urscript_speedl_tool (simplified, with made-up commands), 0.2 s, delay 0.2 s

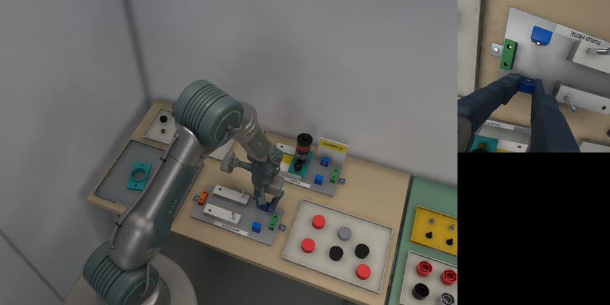R 80 1226 733, 0 100 -1, -92 0 38, 25. Base. Camera 1261, -2 79 61, 100 2 0

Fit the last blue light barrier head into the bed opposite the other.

speedl(in_tool([0.000, 0.000, 0.000, 0.00, 0.00, 0.00]), a=5)
rq_move(142)
set_base([0.000, 0.000, 0.00])
